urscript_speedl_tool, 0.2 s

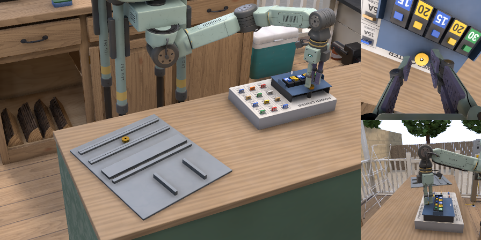R 504 1017 1761, 0 100 0, 67 0 74, 34. Base. Camera 2005, 1 56 83, 100 -2 0

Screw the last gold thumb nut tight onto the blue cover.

speedl(in_tool([0.077, -0.137, -0.077, 0.00, 0.00, -0.27]), a=5)
rq_move(183)
set_base([0.000, 0.000, 0.00])
